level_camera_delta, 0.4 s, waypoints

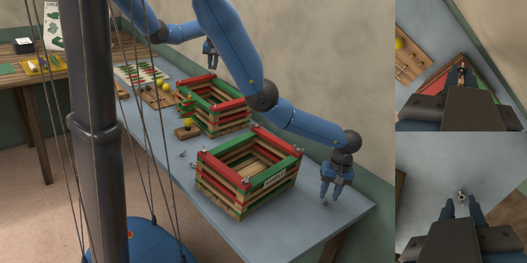R 503 799 869, 0 100 0, 98 0 -19, 32. L 116 648 1581, 5 98 19, 97 -1 -24, 17. Base. Camera 843, 4 55 84, 100 -7 0

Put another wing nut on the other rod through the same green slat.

R501525500 L500500500500500500483 B500500500
